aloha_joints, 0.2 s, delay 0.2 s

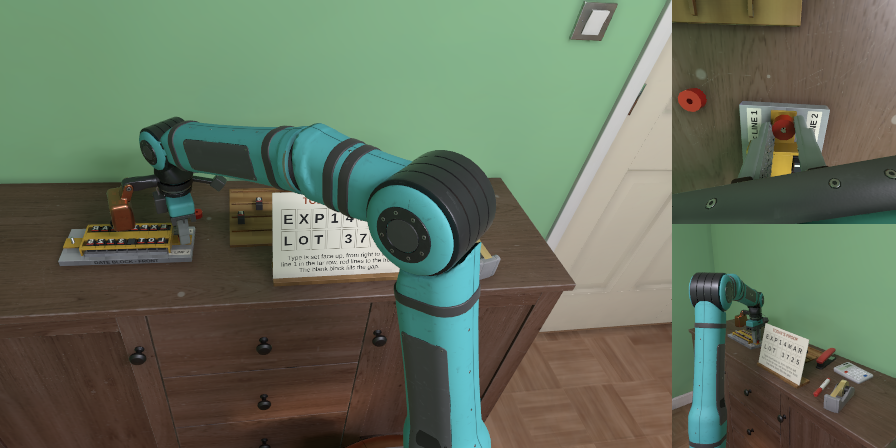R joints -48 12 99 0 69 -64, 529 518 37, 0 0 -100, -92 -38 0, 24. Camera -249 284 745, 76 -9 -64, -4 -99 9
[-0.838, 0.206, 1.722, -0.006, 1.210, -1.122, 0.21]

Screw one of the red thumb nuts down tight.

[-0.837, 0.206, 1.721, -0.004, 1.212, -0.204, 0.19]
